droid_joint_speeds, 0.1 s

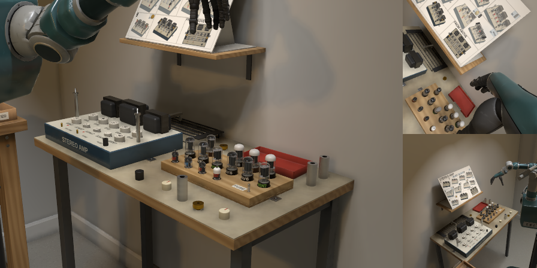R joints 42 124 -22 123 113 -60 19, 363 -367 1223, 0 0 -100, 100 0 0, 96, tips 15 -12 123, 21 106 124, 4 106 125, -13 107 122, -28 104 102. Torso joints 728. Base. Camera -824 -877 1361, 87 38 -31, 40 -92 1

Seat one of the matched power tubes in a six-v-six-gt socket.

[0.03, 0.01, -0.03, 0.00, 0.01, 0.00, -0.02, 0.00, 0.000, 0.000, 0.000, 0.000, 0.000, 0.000, 0.000, 0.000, 0.000, 0.000, 0.000, 0.000, 0.000, 0.000, 0.000, 0.000, 0.000, 0.000, 0.00]
